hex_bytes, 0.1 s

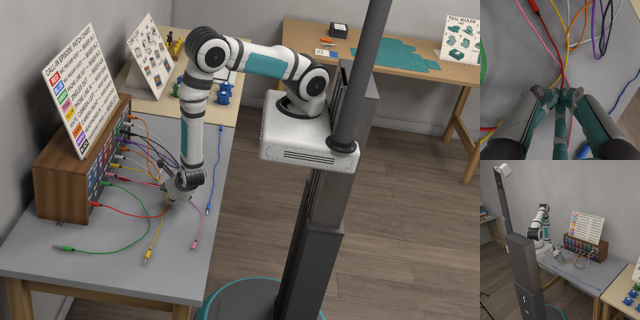R -82 1130 1467, -24 76 61, 97 20 13, 5, tips 0 -11 146, 9 -3 146, 6 8 147, -6 9 147, -10 -5 146. Camera 1169, 7 55 83, 99 -13 0

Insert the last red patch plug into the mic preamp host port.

7FD7FD7F48057F97FBFFF800800800800800800800800800800800800800800800
